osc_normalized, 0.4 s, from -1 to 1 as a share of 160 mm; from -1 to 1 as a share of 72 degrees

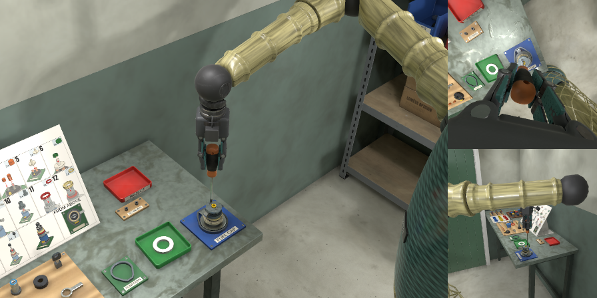R 638 -291 245, -2 1 -100, -98 -18 2, 30. Camera 411 780 1201, 14 -75 -64, -98 -22 4

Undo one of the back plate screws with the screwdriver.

[-0.003, -0.004, -0.038, 0.002, 0.000, 0.118, 0.62]
